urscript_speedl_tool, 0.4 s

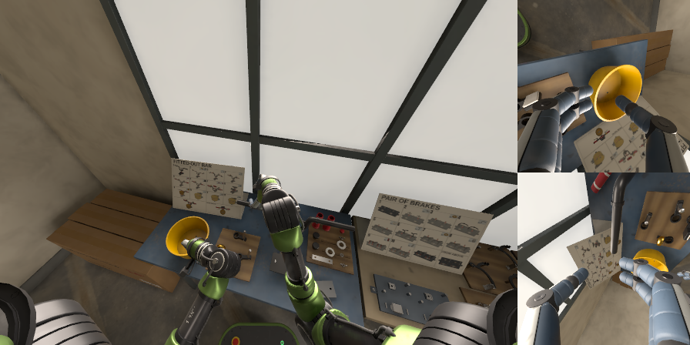R -10 497 407, -34 78 53, -19 50 -85, 44, tips 0 -31 146, 12 30 147, -12 30 147. L -253 690 268, -46 85 26, -73 -53 43, 32, tips 0 25 145, 12 -24 147, -12 -24 147. Base. Camera 1652, 0 69 72, 100 0 0

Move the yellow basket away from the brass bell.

speedl(in_tool([0.000, -0.001, 0.002, 0.00, 0.00, 0.00]), a=5) # right
rq_move(166) # right
set_thumb([0.000, 0.000, 0.000]) # right
set_index([0.000, 0.000, 0.000]) # right
set_middle([0.000, 0.000, 0.000]) # right
speedl(in_tool([-0.102, -0.039, 0.098, 0.00, 0.00, 0.00]), a=5) # left
rq_move(190) # left
set_thumb([0.000, 0.000, 0.000]) # left
set_index([0.000, 0.000, 0.000]) # left
set_middle([0.000, 0.000, 0.000]) # left
set_base([0.000, 0.000, 0.000])
